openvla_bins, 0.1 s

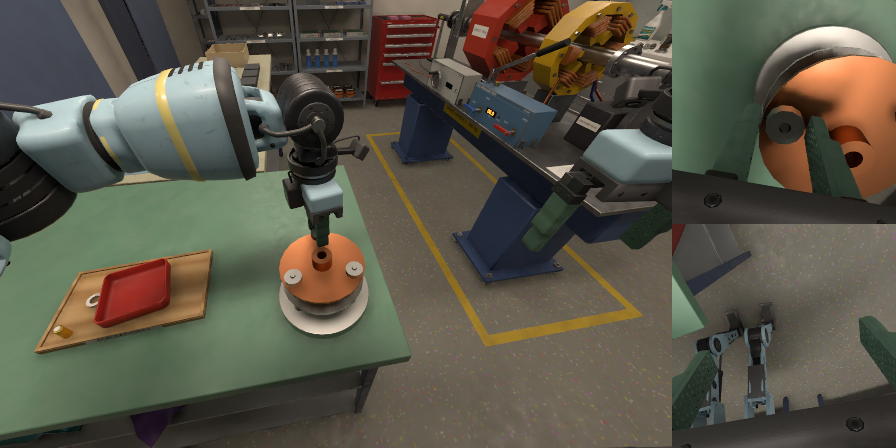R 292 16 293, 0 71 70, 100 -2 2, 110. L -32 13 449, 0 71 70, 38 65 -66, 35. Base. Camera 449, 0 -71 -70

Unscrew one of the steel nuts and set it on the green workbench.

128 128 128 128 128 128 255 128 128 128 128 157 157 81 128 128 128
